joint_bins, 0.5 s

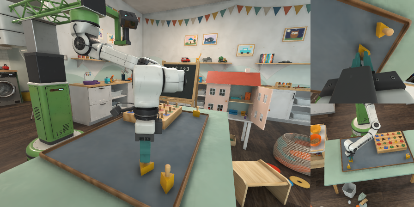R joints -12 72 86 69 -71 -87 -82, 840 -253 798, 0 0 -100, 44 -90 0, 12. Torso joints 364. Base. Camera 1018 -572 1050, -41 88 -24, 90 43 3

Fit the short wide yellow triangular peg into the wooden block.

125 141 124 138 117 117 122 0 129 128 128 128
